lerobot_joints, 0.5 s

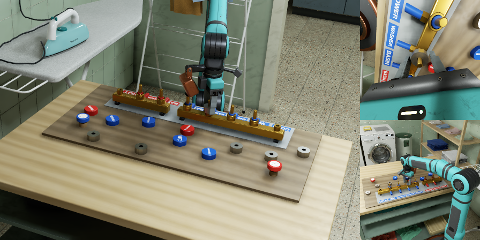R joints -26 -3 109 0 74 70, 560 244 84, 0 0 -100, 70 72 0, 49. Base. Camera 2171 1005 1004, -77 -42 -48, -50 86 6
{"j1.pos": -26.1, "j2.pos": -3.1, "j3.pos": 109.0, "j4.pos": -0.2, "j5.pos": 73.9, "j6.pos": 70.4, "grip.pos": 45, "forward.pos": 0.0, "left.pos": 0.0, "turn_left.pos": 0.0}

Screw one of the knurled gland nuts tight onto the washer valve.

{"j1.pos": -26.1, "j2.pos": -3.1, "j3.pos": 109.0, "j4.pos": -0.3, "j5.pos": 74.0, "j6.pos": 1.8, "grip.pos": 45, "forward.pos": -0.1, "left.pos": -0.2, "turn_left.pos": 0.0}
